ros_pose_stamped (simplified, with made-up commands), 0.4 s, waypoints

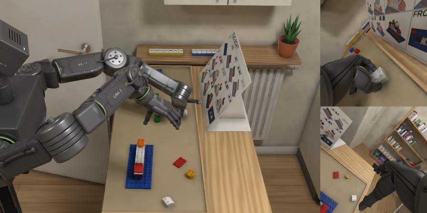R 537 -9 331, 0 0 -100, 100 0 0, 81, tips 13 -10 103, 18 89 104, 3 90 105, -11 90 102, -24 88 86. L 629 402 29, 0 0 -100, -1 -100 0, 29, tips 12 -16 104, 20 -58 105, 6 -58 105, -9 -34 55, -18 -33 50. Base. Camera 529 -952 1172, 0 77 -64, 100 1 1
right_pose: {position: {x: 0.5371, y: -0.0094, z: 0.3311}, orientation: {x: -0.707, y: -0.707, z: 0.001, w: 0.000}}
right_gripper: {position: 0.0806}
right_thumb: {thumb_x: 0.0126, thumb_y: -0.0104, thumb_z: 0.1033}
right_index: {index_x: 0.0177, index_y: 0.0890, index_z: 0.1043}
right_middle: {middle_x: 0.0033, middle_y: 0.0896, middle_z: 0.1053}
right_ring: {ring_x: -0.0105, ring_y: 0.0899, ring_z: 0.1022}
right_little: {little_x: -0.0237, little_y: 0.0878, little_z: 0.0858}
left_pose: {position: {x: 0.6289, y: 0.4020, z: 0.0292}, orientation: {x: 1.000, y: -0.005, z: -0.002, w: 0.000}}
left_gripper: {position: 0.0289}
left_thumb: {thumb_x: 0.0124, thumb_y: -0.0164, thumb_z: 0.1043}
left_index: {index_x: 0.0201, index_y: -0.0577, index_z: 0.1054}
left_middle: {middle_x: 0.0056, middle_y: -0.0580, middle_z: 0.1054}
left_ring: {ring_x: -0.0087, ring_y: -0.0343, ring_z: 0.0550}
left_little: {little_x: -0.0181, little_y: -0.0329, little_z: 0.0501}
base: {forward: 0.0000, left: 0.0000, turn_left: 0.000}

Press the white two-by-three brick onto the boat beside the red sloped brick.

right_pose: {position: {x: 0.5370, y: -0.0095, z: 0.3311}, orientation: {x: -0.707, y: -0.707, z: 0.001, w: 0.000}}
left_pose: {position: {x: 0.6024, y: 0.3508, z: 0.0541}, orientation: {x: 0.992, y: -0.130, z: -0.001, w: -0.002}}
left_gripper: {position: 0.0120}
left_thumb: {thumb_x: 0.0134, thumb_y: -0.0324, thumb_z: 0.1013}
left_index: {index_x: 0.0188, index_y: -0.0500, index_z: 0.1033}
left_middle: {middle_x: 0.0055, middle_y: -0.0502, middle_z: 0.1022}
left_ring: {ring_x: -0.0087, ring_y: -0.0343, ring_z: 0.0515}
left_little: {little_x: -0.0167, little_y: -0.0329, little_z: 0.0473}
base: {forward: 0.0003, left: -0.0004, turn_left: 0.000}
